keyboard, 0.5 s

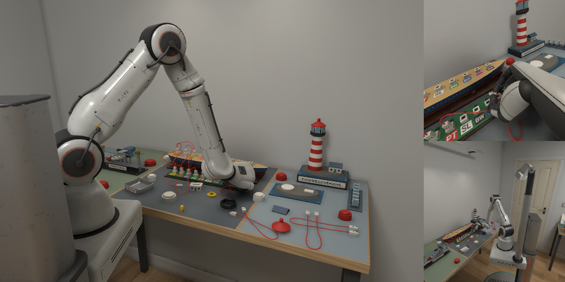R 75 516 1132, -22 68 69, 95 -1 32, 0, tips 26 53 154, 26 80 156, 9 63 90, -14 61 80, -31 59 73. Base. Camera 534, -1 29 96, 100 2 0

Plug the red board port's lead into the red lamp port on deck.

> a1 r26 thumb -2 -10 7 index -2 8 7 middle 0 1 -3 ring -1 1 -3 little -1 1 -3
